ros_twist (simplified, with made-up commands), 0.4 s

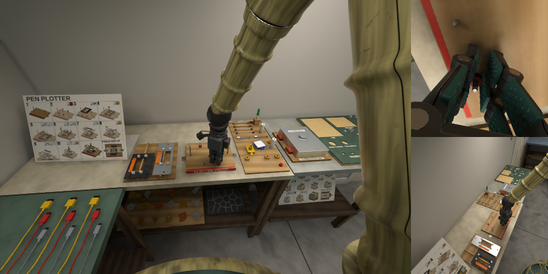R 610 -76 37, 0 0 -100, 88 -47 0, 13. Base. Head -3 39. Camera 136 -4 550, 78 -4 -63, -5 -100 0

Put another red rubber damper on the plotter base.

twist: {linear: {x: 0.000, y: 0.002, z: 0.000}, angular: {x: 0.00, y: 0.00, z: 0.00}}
gripper: {position: 0.025}
cmd_vel: {linear: {x: 0.000, y: 0.000}, angular: {z: 0.000}}
head: {pan: 0.00, tilt: 0.00}
